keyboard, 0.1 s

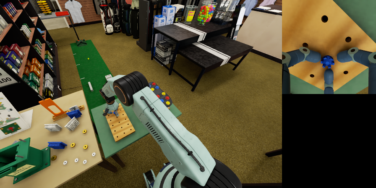R -217 756 452, 1 100 -1, -63 1 78, 33, tips 0 -25 132, 21 12 132, -22 12 132. Base. Camera 773, 0 76 66, 100 0 0

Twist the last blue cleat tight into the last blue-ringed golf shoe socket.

> x2 thumb 0 2 0 index -2 -1 0 middle 2 -2 0
